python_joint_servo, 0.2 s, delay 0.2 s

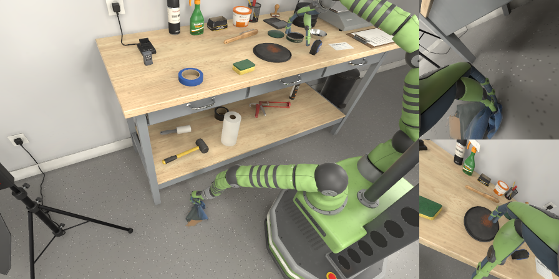R joints -66 36 -49 60 -6 68 23, 628 20 1056, 0 0 -100, 100 0 0, 118, tips 15 -28 141, 23 110 144, 6 110 144. L joints 46 102 3 53 26 -33 -32, 553 538 23, 2 2 -100, -63 -78 -3, 0, tips 14 -22 147, 22 -37 142, 4 -37 142. Torso joints 169. Camera -178 903 1545, 59 -34 -74, -44 -90 6
right.servo_j([-1.149, 0.630, -0.864, 1.039, -0.103, 1.191, 0.403])
right.gripper.move(0.118)
right.move_thumb(0.015, -0.028, 0.141)
right.move_index(0.023, 0.110, 0.144)
right.move_middle(0.006, 0.110, 0.144)
left.servo_j([0.806, 1.785, 0.060, 0.923, 0.452, -0.576, -0.555])
left.gripper.move(0.000)
left.move_thumb(0.014, -0.022, 0.147)
left.move_index(0.022, -0.037, 0.142)
left.move_middle(0.004, -0.037, 0.142)
torso.move(0.169)

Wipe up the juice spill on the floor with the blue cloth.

left.servo_j([0.811, 1.791, 0.058, 0.903, 0.453, -0.562, -0.558])
left.move_thumb(0.017, -0.059, 0.143)
left.move_index(0.015, -0.019, 0.131)
left.move_middle(0.005, -0.029, 0.136)
